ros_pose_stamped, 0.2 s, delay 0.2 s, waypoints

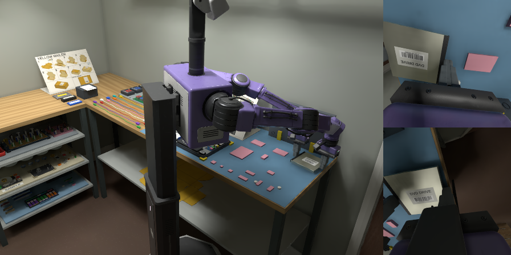R 633 -184 26, -1 3 -100, 34 -94 -3, 0. L 585 -48 26, 1 -4 -100, -35 94 -4, 0. Base. Camera -396 -1097 840, 32 83 -45, 93 -36 1
right_pose: {position: {x: 0.6332, y: -0.1844, z: 0.0264}, orientation: {x: -0.984, y: -0.175, z: 0.002, w: 0.016}}
right_gripper: {position: 0.0000}
left_pose: {position: {x: 0.5847, y: -0.0483, z: 0.0259}, orientation: {x: -0.179, y: 0.984, z: -0.021, w: 0.002}}
left_gripper: {position: 0.0000}
base: {forward: 0.0000, left: 0.0000, turn_left: 0.000}

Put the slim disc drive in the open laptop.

right_pose: {position: {x: 0.6288, y: -0.1739, z: 0.0484}, orientation: {x: -0.983, y: -0.181, z: 0.004, w: 0.025}}
left_pose: {position: {x: 0.5833, y: -0.0530, z: 0.0487}, orientation: {x: -0.180, y: 0.983, z: -0.029, w: 0.003}}
